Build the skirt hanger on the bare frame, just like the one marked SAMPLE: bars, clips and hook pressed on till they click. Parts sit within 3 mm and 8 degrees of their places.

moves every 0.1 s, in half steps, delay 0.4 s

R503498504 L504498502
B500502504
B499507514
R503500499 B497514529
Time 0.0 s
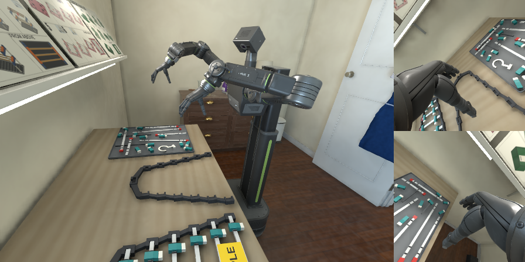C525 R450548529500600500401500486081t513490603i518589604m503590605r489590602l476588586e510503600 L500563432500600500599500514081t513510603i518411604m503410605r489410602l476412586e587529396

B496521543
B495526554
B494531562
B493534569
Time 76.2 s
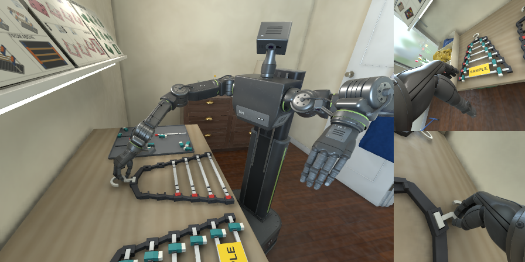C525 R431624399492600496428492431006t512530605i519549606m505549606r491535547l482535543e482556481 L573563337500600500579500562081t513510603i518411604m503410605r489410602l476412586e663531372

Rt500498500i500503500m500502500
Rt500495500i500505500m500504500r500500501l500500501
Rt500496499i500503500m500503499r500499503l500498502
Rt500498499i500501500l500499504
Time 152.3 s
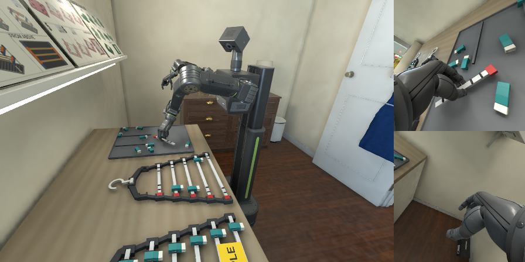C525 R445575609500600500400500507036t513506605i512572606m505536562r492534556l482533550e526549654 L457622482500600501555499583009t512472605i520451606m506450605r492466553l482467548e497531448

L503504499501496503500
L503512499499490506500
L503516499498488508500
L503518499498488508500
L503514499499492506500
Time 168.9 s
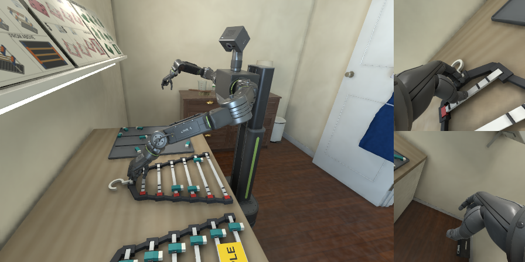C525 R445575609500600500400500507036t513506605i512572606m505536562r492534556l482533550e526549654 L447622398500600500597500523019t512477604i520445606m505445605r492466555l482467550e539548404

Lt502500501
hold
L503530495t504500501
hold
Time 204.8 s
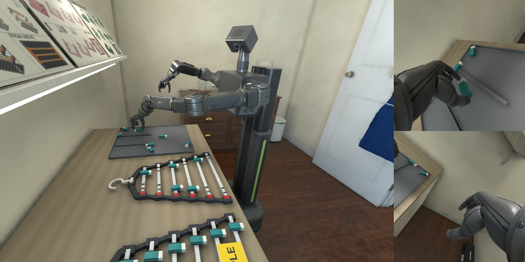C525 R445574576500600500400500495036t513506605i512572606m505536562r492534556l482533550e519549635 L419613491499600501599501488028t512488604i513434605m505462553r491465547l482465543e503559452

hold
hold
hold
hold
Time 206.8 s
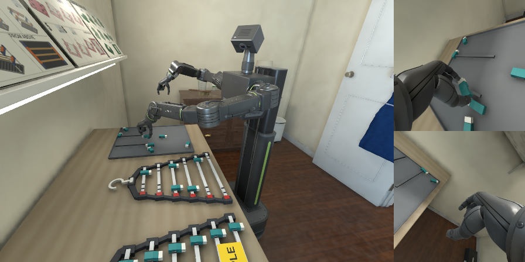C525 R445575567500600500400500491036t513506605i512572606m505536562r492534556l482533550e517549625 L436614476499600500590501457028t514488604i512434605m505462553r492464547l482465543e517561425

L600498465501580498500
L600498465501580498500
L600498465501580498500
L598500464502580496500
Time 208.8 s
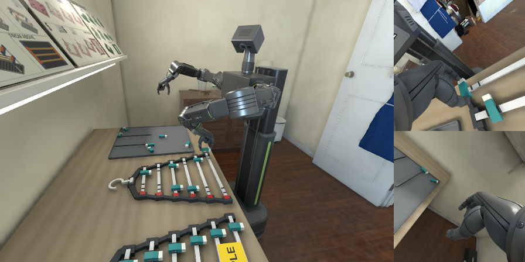C525 R445575567500600500400500491036t513506605i512572606m505536562r492534556l482533550e517549625 L519614447501600499406501467028t511488604i512434605m505462553r492464547l482465543e540539394

Le494486508
L503500499
hold
hold
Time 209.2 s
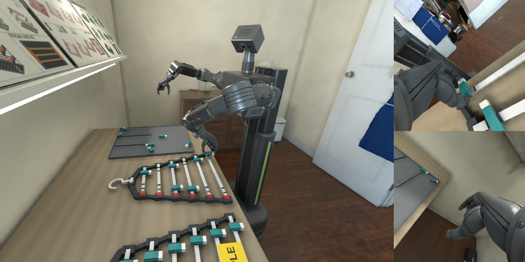C525 R445575567500600500400500491036t513506605i512572606m505536562r492534556l482533550e517549625 L522619445502600499403501476028t512488604i512434605m505462553r492464547l482465543e538536397

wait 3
L500500500
hold
hold
L503500499
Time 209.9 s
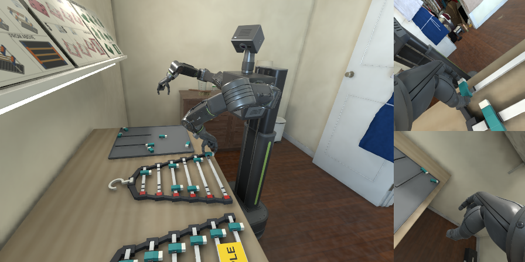C525 R445575567500600500400500491036t513506605i512572606m505536562r492534556l482533550e517549625 L522619445501600499403501476028t512488604i512434605m505462553r492464547l482465543e538534398

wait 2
L506500494502500501500
L508500489505498503500
L507504488
L504510493
L502514496
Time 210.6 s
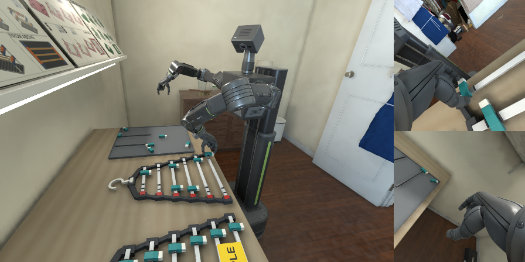C525 R445575567500600500400500491036t513506605i512572606m505536562r492534556l482533550e517549625 L522619445501600499403501476028t512488604i512434605m505462553r492464547l482465543e537534398

L502514501
L502512501
L503510499t502488499i502512499
L503508499t501496500i501504500
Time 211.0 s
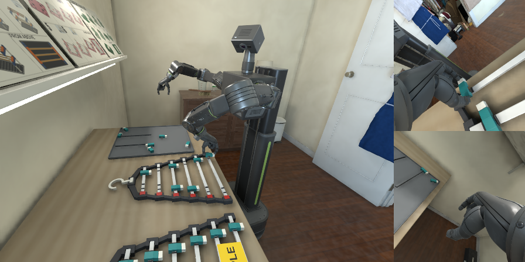C525 R445574567500600500400500491036t513506605i512572606m505536562r492534556l482533550e517549625 L522620444500600501403501475028t512488604i512434605m505462553r492464547l482465543e540535396

Lt500501500i500499500
Lt500501500
Lt500502500i500498500
Lt500502500i500498500
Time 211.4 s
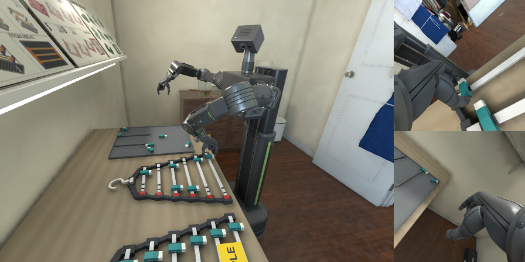C525 R445575567500600500400500491036t513506605i512572606m505536562r492534556l482533550e517549625 L522622444500600501403501475028t512488604i512434605m505462553r492464547l482465543e539537396

Lt500505500i500495500m500500501r500501501l500501501
Lt500503500i500496500m500501504r500502503l500500502
Lm500502506r500502505l500502504
Lt501500500m500501506l500501502
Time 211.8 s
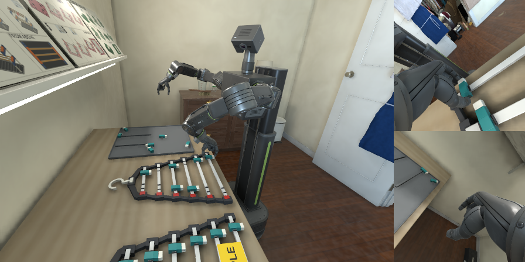C525 R445575567500600500400500491036t513506605i512572606m505536562r492534556l482533550e517549625 L522623444500600501403501475031t512491604i512431605m505462553r492464547l482465543e539537396

Lm500500505l501502503
Lm500500504r500500502l501501502
Ll501501502
Lr500500502
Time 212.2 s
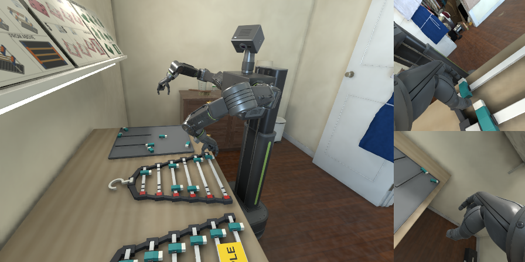C525 R445575567500600500400500491036t513506605i512572606m505536562r492534556l482533550e517549625 L522623444500600501403501475036t512494604i512427605m505464558r492466551l482466546e539537396

Lr500500502l500500501
Ll500500501
L503498499
L503492499501500498500r500500501l500500501
L503484499502500496500
L503480499502500492500
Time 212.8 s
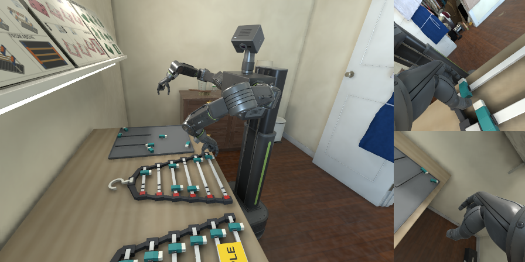C525 R445575567500600500400500491036t513506605i512572606m505536562r492534556l482533550e517549625 L522623444500600501403501475036t513494604i512427605m505464562r492466554l482468549e539537396

L504480500503500490500
L517484502502500488500e495496504
L530490507503500486500e495500504
L533496506503500486500
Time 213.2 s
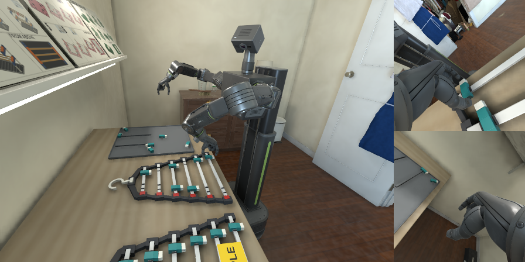C525 R445575567500600500400500491036t513506605i512572606m505536562r492534556l482533550e517549625 L522621444502600502403502475036t513494604i512427605m505464562r492466555l482468550e539537396

L528500506502500488500
L517508502
L509516500
L504522500
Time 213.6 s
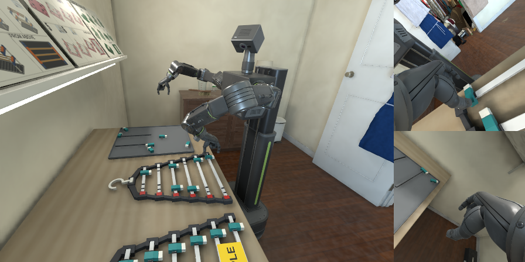C525 R445575567500600500400500491036t513506605i512572606m505536562r492534556l482533550e517549625 L526619445510599503404510475036t513494604i512427605m505464562r492466556l482468550e539536396

L504526500
L503528499
Lt499500501
hold
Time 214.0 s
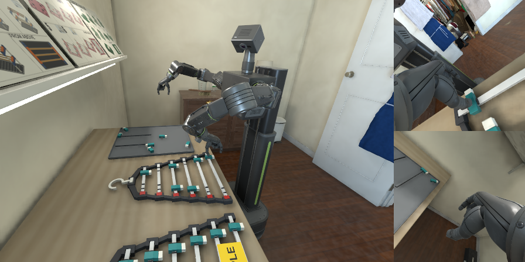C525 R445574567500600500400500491036t513506605i512572606m505536562r492534556l482533550e517549625 L528620445514599503404514475036t513494604i512427605m505464562r492466556l482468550e539537396

L505526496
Lt498501502
L505524496
L505516496t497502502
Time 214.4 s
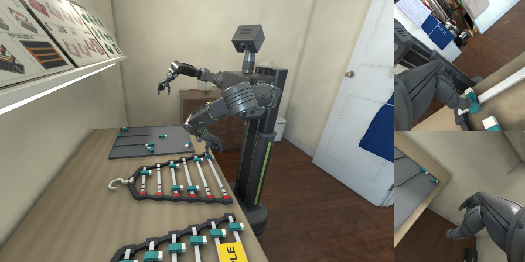C525 R445575568500600499400500491036t513506605i512572606m505536562r492534556l482533550e517549625 L528620446511599502404511475035t514493604i512427605m505464562r492466556l482468550e539537396

L505508496t497502501
L504500497e493502505
L503492499
L502492501
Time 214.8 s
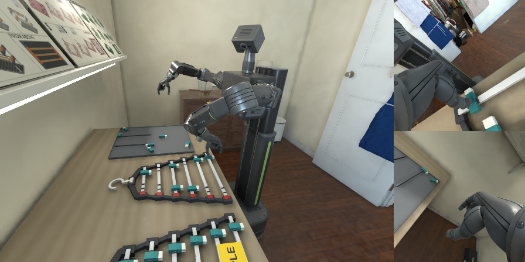C525 R445575568500600499400500491036t513506605i512572606m505536562r492534556l482533550e517549625 L528620446510599502404510475035t514493605i512427605m505464562r492466556l482468550e539537396

L502492501
Lt501500499
hold
hold
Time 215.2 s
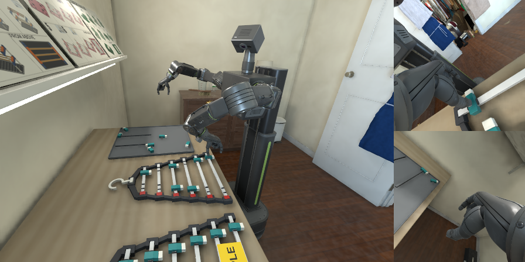C525 R445575567500600500400500491036t513506605i512572606m505536562r492534556l482533550e517549625 L528619445513599503404513475036t511494605i512427605m505464562r492466556l482468550e539537396

L500496500500498500500t501501500i500501500
L494490506499492502500i500499500
L481482519501480503500
L466480534500466504500i500499500
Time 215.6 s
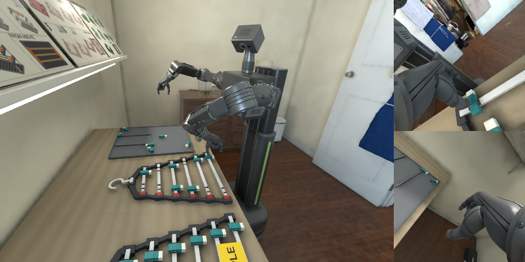C525 R445574567500600500400500491036t513506605i512572606m505536562r492534556l482533550e517549625 L528618446514599504404514475036t512494605i512427605m505464562r492466556l482468550e539536396

L446486551497448505500e487496511
L433494562496436507500
L423498573495428509500e484522509
L421498576495424509500e490538502
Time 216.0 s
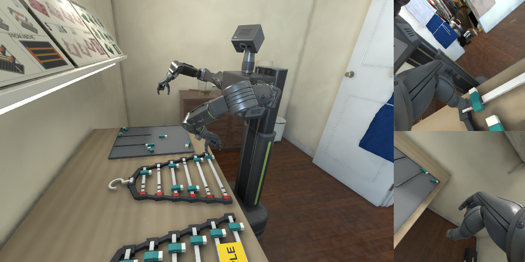C525 R445574567500600500400500491036t513506605i512572606m505536562r492534556l482533550e517549625 L526616448513599504406514468037t512495605i512427605m505464562r492466556l482468550e539536396

L419498577494422508500
L420500575494422508500
L423500573494428508500
L433504566494436506500
